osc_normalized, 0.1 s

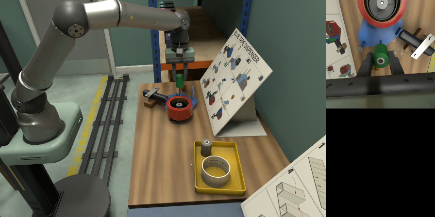R 611 116 132, 0 0 -100, -100 -1 0, 32. Base. Camera 539 -724 589, 0 81 -59, 100 -3 -5

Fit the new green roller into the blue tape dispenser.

[0.000, 0.001, -0.022, 0.000, 0.000, 0.000, 0.60, 0.000, 0.000, 0.000]
